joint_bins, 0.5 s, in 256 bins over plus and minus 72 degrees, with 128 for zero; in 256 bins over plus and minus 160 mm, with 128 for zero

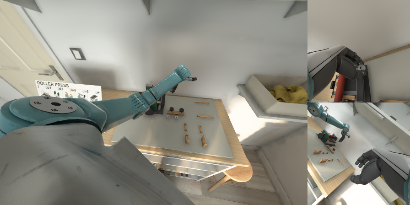R joints 24 77 -24 107 -54 42 126, 451 -295 1164, 27 38 -88, 51 72 47, 40, tips 15 19 125, 24 74 126, 6 74 125. L joints 48 14 -22 70 -8 -95 65, 600 324 1031, 0 0 -100, -55 -84 0, 16, tips 15 -30 124, 24 -60 126, 6 -62 125. Torso joints 445. Base. Head 41 47. Camera 90 52 1502, 52 45 -73, 66 -76 0

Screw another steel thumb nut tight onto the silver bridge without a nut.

128 128 128 128 128 128 128 106 128 128 128 128 128 128 128 128 128 134 140 140 124 125 119 131 4 128 128 128 128 128 128 128 128 128 128 128 128 128 128 128
